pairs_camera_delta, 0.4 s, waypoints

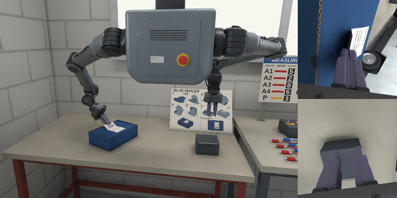R 365 84 1274, 0 97 26, 99 3 -10, 23. L -255 151 1369, 68 67 -31, 47 -71 -52, 0. Base. Camera 599, 0 -97 -26

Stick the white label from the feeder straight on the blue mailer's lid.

R: position x=+0 y=+0 z=+0 rotation rx=+0.4 ry=+0.1 rz=-0.3 | L: position x=-2 y=+0 z=+2 rotation rx=+0.1 ry=-0.9 rz=+0.4 grip=+9 | base forward=+0 left=-1 turn_left=+0.0
